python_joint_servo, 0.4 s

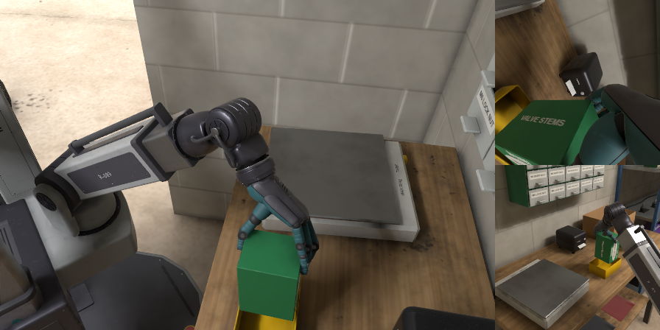R joints 60 126 53 -18 -86 -29, 258 -508 199, -45 -29 -85, 66 -75 -9, 93, tips 18 -11 121, 21 99 119, 4 97 123, -13 97 121, -28 94 102. Torso joints 478. Camera -8 -808 797, 41 59 -70, 82 -57 0
arm.servo_j([1.048, 2.191, 0.053, -0.310, -1.502, -0.505])
arm.gripper.move(0.093)
arm.move_thumb(0.018, -0.011, 0.121)
arm.move_index(0.021, 0.099, 0.119)
arm.move_middle(0.004, 0.097, 0.123)
arm.move_ring(-0.013, 0.097, 0.121)
arm.move_little(-0.028, 0.094, 0.102)
torso.move(0.478)

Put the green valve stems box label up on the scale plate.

arm.servo_j([1.009, 2.236, 0.084, -0.200, -1.616, -0.383])
arm.gripper.move(0.079)
arm.move_thumb(0.014, 0.025, 0.122)
arm.move_index(0.021, 0.078, 0.122)
arm.move_middle(0.005, 0.071, 0.121)
arm.move_ring(-0.012, 0.090, 0.122)
arm.move_little(-0.027, 0.094, 0.102)
